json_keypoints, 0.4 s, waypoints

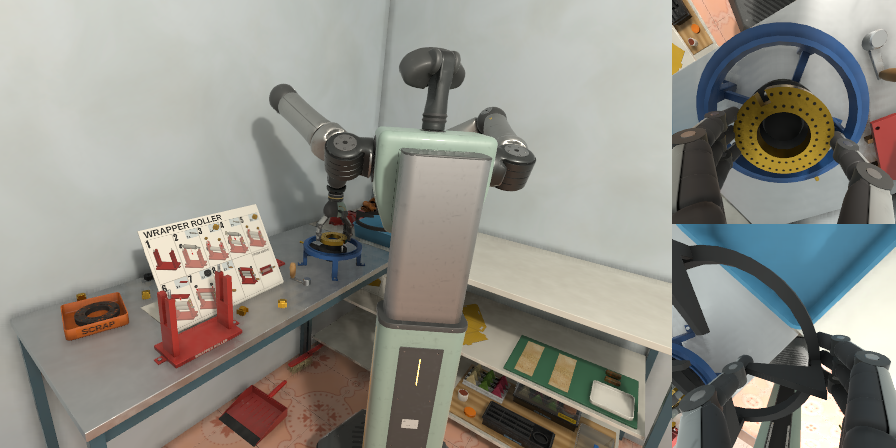R 560 -26 163, -2 16 -99, 14 -98 -16, 73, tips 0 -45 145, 23 41 147, 0 46 147, -23 42 147. L 388 260 128, -1 0 -100, -39 92 0, 105, tips 0 62 146, 23 -57 147, 0 -61 147, -23 -55 148. Base. Camera -985 235 655, 94 1 -33, 3 -100 6
{"right": {"points": [562.5, -45.5, 281.5, 553.8, 19.3, 170.6, 566.7, -71.9, 155.6], "thumb": [0.0, -45.1, 144.9], "index": [23.0, 41.4, 146.7], "middle": [0.0, 45.9, 146.8], "ring": [-23.0, 41.5, 146.6]}, "left": {"points": [389.0, 259.4, 248.0, 363.9, 317.1, 128.3, 412.6, 202.3, 127.7], "thumb": [0.0, 61.6, 145.6], "index": [23.0, -56.8, 147.3], "middle": [0.0, -60.8, 146.9], "ring": [-23.0, -55.1, 147.6]}, "base": [0.0, 0.0, 0.000]}

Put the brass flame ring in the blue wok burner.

{"right": {"points": [562.4, -47.9, 284.3, 554.4, 12.0, 173.5, 565.2, -64.1, 159.1], "thumb": [0.0, -11.8, 138.1], "index": [23.0, 19.8, 143.5], "middle": [0.0, 23.0, 143.8], "ring": [-23.0, 20.0, 143.6]}, "left": {"points": [390.1, 259.2, 242.3, 367.4, 309.7, 122.5, 411.0, 209.1, 122.0], "thumb": [0.0, 25.8, 144.6], "index": [23.0, -38.2, 147.7], "middle": [0.0, -38.1, 148.1], "ring": [-23.0, -38.2, 148.5]}}
